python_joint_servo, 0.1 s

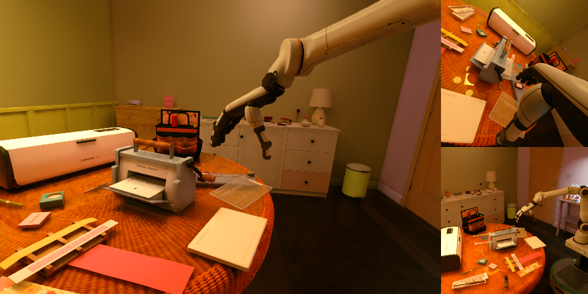R joints 46 4 101 4 45 -41, 517 -390 202, 0 -5 -100, 90 -44 2, 136, tips 21 -25 170, 30 158 172, 6 158 173, -18 159 167, -40 155 140. Torso joints 338. Base. Camera 461 266 363, 16 -96 -24, -98 -18 5
arm.servo_j([0.799, 0.069, 1.760, 0.068, 0.794, -0.719])
arm.gripper.move(0.136)
arm.move_thumb(0.021, -0.025, 0.170)
arm.move_index(0.030, 0.158, 0.172)
arm.move_middle(0.006, 0.158, 0.173)
arm.move_ring(-0.018, 0.159, 0.167)
arm.move_little(-0.040, 0.155, 0.140)
torso.move(0.338)
base.move(0.000, 0.000, 0.000)

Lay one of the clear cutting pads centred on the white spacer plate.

arm.servo_j([0.799, 0.065, 1.750, 0.059, 0.810, -0.718])
arm.move_thumb(0.021, -0.024, 0.170)
arm.move_index(0.030, 0.157, 0.172)
arm.move_ring(-0.018, 0.160, 0.166)
arm.move_little(-0.040, 0.156, 0.140)
torso.move(0.312)
